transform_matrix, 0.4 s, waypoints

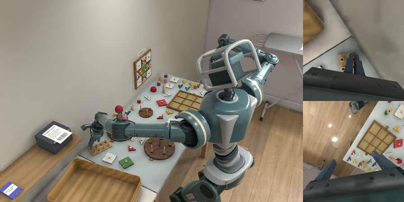R 390 -429 302, 0 1 -100, 42 91 1, 110. L 574 487 54, 18 38 -91, 91 -42 0, 5. Base. Camera -520 916 1241, 61 -50 -61, -64 -77 -1
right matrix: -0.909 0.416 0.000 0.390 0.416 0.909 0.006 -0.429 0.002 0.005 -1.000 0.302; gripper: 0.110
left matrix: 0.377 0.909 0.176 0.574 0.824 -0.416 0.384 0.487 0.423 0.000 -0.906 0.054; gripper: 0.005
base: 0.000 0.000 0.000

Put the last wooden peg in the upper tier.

left matrix: 0.425 0.884 0.194 0.568 0.801 -0.467 0.374 0.464 0.421 -0.004 -0.907 0.203; gripper: 0.000
